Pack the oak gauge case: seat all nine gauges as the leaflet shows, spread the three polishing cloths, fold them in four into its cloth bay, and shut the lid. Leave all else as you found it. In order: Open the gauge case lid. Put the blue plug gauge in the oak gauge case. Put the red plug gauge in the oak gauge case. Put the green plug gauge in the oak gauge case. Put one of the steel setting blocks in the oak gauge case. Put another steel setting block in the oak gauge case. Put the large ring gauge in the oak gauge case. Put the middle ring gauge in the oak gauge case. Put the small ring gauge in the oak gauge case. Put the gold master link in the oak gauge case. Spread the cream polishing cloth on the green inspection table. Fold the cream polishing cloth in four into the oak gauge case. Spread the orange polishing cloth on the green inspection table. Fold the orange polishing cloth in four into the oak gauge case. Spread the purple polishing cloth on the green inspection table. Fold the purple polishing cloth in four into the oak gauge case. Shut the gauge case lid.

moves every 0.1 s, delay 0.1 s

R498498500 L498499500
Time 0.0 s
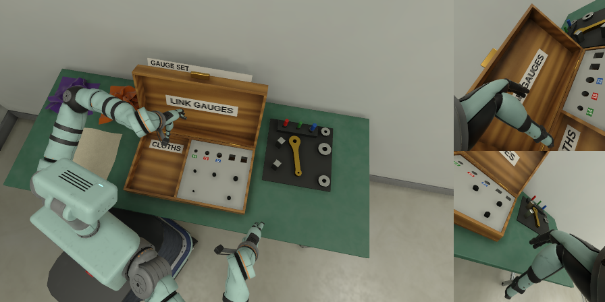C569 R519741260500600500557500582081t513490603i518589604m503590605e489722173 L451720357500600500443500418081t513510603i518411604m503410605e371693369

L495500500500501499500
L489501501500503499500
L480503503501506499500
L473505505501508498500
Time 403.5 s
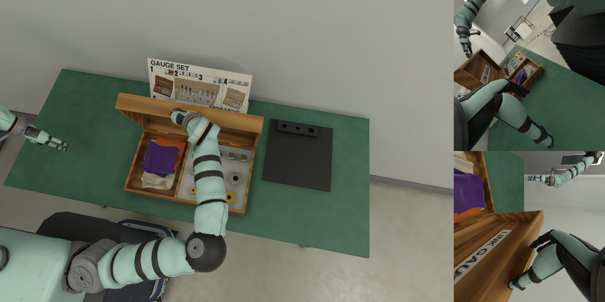C569 R465690355514568572402499520045t514499605i512575606m505538552e486652248 L334730342500600500402500520081t513511603i518412605m503410605e269639313

R498496498
hold
R497497494
R496498490499500499500
R495499484
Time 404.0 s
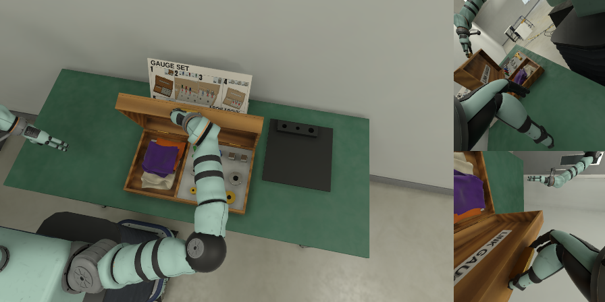C569 R465690354514568572402499520045t513499605i512575606m505538552e486652247 L334730342500600500402500520081t513511603i518412605m503410605e269639313

R494499480498500500500
R494501476498500500500
R493503473497500500500
R493504471
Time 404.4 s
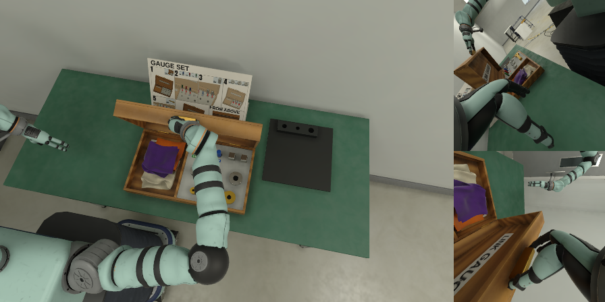C569 R464691347514569571402499520045t513499605i512575606m505538552e488654240 L334730342500600500402500520081t513511603i518412605m503410605e269639313

R493504471497500499500
R493506472497500500500
R493507472497500500500t498535497
R493508472497500500500
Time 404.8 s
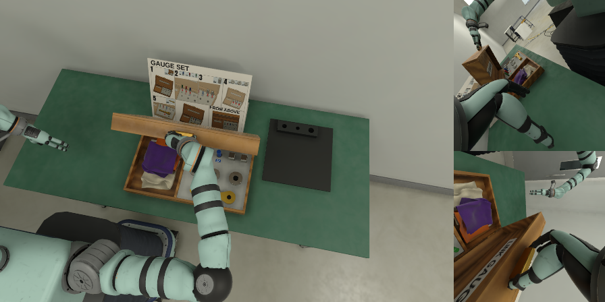C569 R461695335513572569402499520045t513499605i512575606m505538552e489661230 L334730342500600500402500520081t513511603i518412605m503410605e269639313

R493509473497500500500
R493510474497500499500
R493511475497500499500
R493513475497500500500
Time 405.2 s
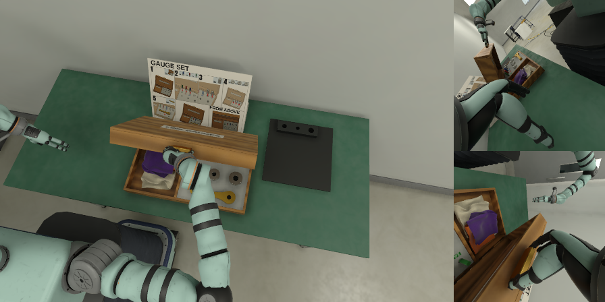C569 R459701324513574566402499520045t513499605i512575606m505538552e489669221 L334730342500600500402500520081t513511603i518412605m503410605e269639313

R494514476497500500500
R494515477497500500500
R494515478497500500500
R494516479497500499500
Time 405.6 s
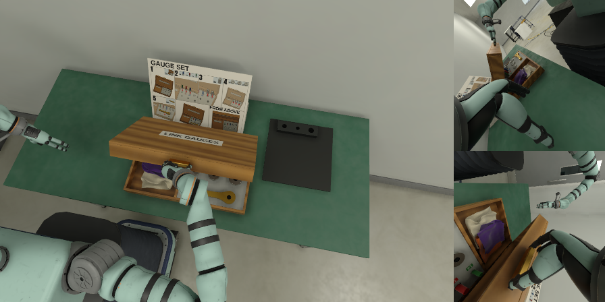C569 R457709314512576564402499520045t513499605i512575606m505538552e487674212 L334730342500600500402500520081t513511603i518412605m503410605e269639313

R495517480497500499500
R495514483497500500500
R496510488t497535497e497496493
R497505492498500499500
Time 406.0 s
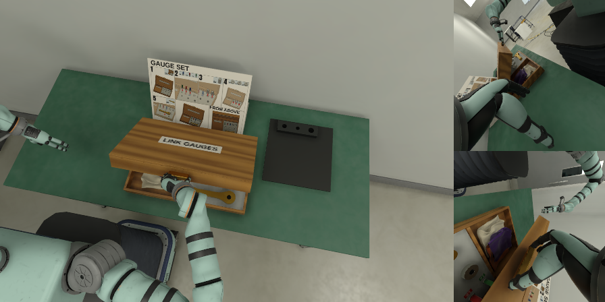C569 R456717306512578561402499520045t513499605i512575606m505538552e484678205 L334730342500600500402500520081t513511603i518412605m503410605e269639313

R498501495
R498499497
hold
hold
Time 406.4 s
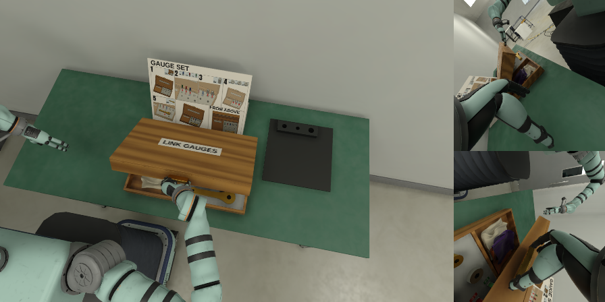C569 R455720304512579560402499520045t512499605i512575606m505538552e484676204 L334730342500600500402500520081t513511603i518412605m503410605e269639313

R498501495
R497505492499500499500
R497510490498500499500e498492498
R496514488e497488498
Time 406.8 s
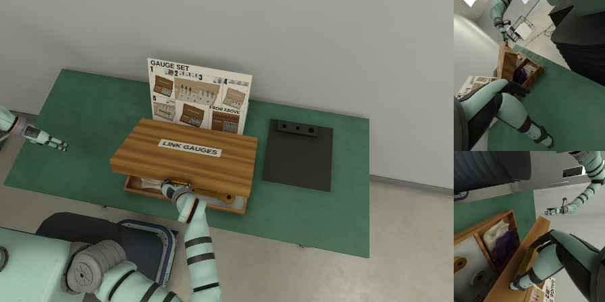C569 R455722303512579560402499520045t512499605i512575606m505538552e483677203 L334730342500600500402500520081t513511603i518412605m503410605e269639313

R496518487498500499500e497489498
R496519487497499500500e499491501
R496520488497499500500e500490503
R496521488497500499500e501489506
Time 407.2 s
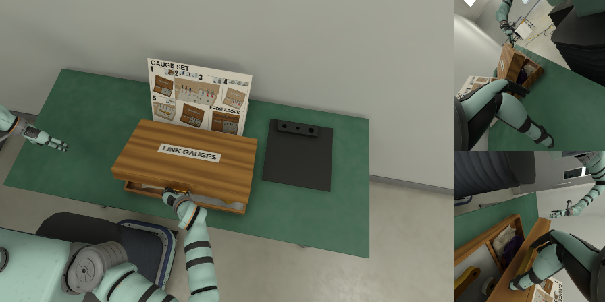C569 R454731298511581558402498520045t512499605i512575606m505538552e482673201 L334730341500600500402500520081t513511603i518412605m503410605e269639313

R497520490497500499500e502492508
R497518492e504491511
R497517493498500499500e504493512
R498516493497500499500e505492514
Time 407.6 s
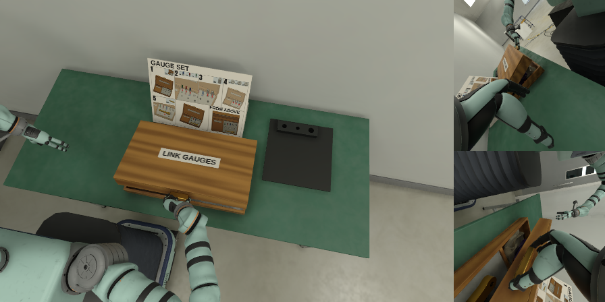C569 R453741294511582556402499520045t512499605i512575606m505538552e483669204 L334730341500600500402500520081t513511603i518412605m503410605e269639313

R498515495e505495515
R498513496498500499500e505496514
R498511496e504498513
R499509497498499499500e504499512
